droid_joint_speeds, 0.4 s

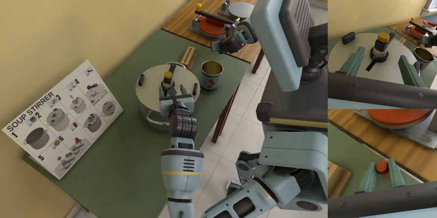R joints 128 70 -126 127 -148 88 117, 479 -451 53, 50 -58 -64, -75 -66 0, 24. L joints 79 56 -48 132 -117 38 19, 490 98 240, 55 -79 -26, -82 -57 0, 68. Torso joints 418. Base. Camera 254 633 906, 27 -53 -80, -89 -45 0

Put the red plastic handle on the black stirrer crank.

[0.43, 0.41, 0.35, 0.26, 0.34, -0.18, -1.01, 1.00, 0.00, 0.00, 0.00, 0.00, 0.00, 0.00, 0.00, 0.38, 0.000, 0.000, 0.000, 0.000]
